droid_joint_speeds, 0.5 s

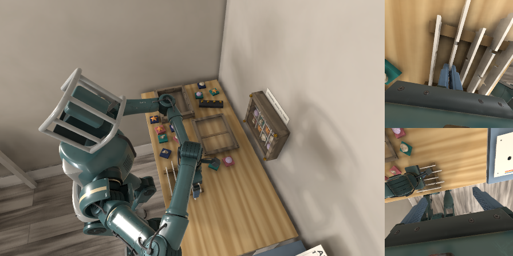R joints 131 53 -102 116 -59 98 -118, 358 -213 321, 0 0 -100, 0 -100 0, 110. L joints 80 6 -100 90 -100 79 -6, 394 -54 24, 0 -1 -100, -100 3 0, 5. Torso joints 353. Base. Camera 242 -619 1180, 17 60 -78, 96 -28 0

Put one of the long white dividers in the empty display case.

[0.00, 0.00, 0.00, 0.00, 0.00, 0.00, 0.00, 0.00, 0.19, 0.16, 0.16, 0.23, 0.17, 0.18, 0.26, 1.00, 0.000, 0.000, 0.000, 0.000]
